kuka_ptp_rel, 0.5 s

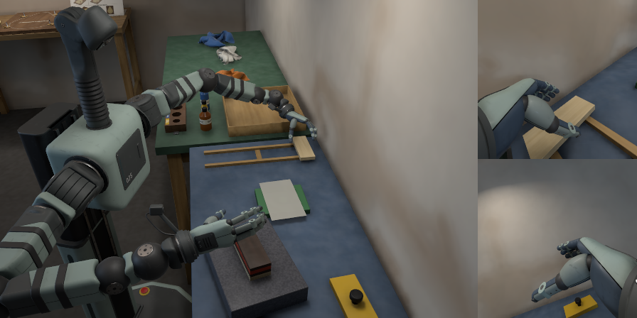R joints 142 92 40 123 -6 -3 -24, 504 -240 314, 36 92 -13, 87 -28 42, 81, tips 13 -10 103, 18 89 104, 3 90 105, -11 90 102. L joints 103 68 38 55 -19 -46 -35, 571 479 61, 19 -64 -75, -98 -3 -22, 73, tips 13 4 104, 18 -82 105, 3 -82 105, -11 -83 102. Torso joints 739. Base. Camera 663 -839 874, -21 80 -57, 97 23 -3

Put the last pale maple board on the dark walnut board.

L: PTP_REL {A1 -8.47, A2 -1.11, A3 4.66, A4 -3.00, A5 -4.04, A6 0.51, A7 1.06}
L: GRIP(73.6)
